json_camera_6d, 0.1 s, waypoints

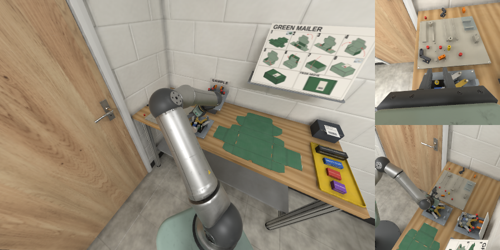R 14 -65 825, -58 32 75, 48 -61 63, 26. Base. Head -21 44. Camera 628, 0 -72 -69
{"arm": {"position": [0.014, -0.065, 0.825], "rotation": [-0.655, -0.728, -0.202, 0.478, -0.607, 0.635], "gripper": 0.026}, "base": [0.000, 0.000, 0.000], "head": [-0.365, 0.766]}

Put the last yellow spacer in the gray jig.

{"arm": {"position": [-0.016, -0.107, 0.840], "rotation": [-0.772, -0.635, -0.029, 0.477, -0.609, 0.634], "gripper": 0.026}, "base": [0.000, 0.000, 0.001], "head": [-0.362, 0.765]}
